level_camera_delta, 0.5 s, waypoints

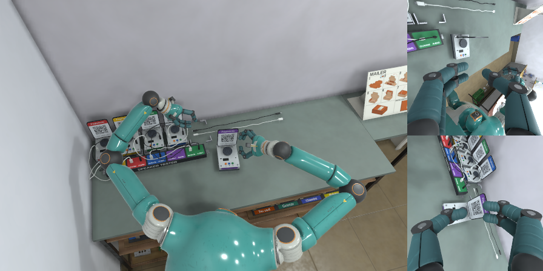R 157 1085 760, -62 55 56, 11 -64 76, 25, tips 0 -22 130, 12 20 131, -12 20 131. L -68 1032 843, 69 72 7, 72 -69 1, 24, tips 0 21 145, 12 -20 146, -12 -20 146. Base. Camera 1388, -1 80 59, 100 1 0

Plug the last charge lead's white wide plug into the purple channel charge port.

R500500500500500500501t500500500i500500500m500500500 L500500500500500500501t500499500i500500500m500501500 B500479520
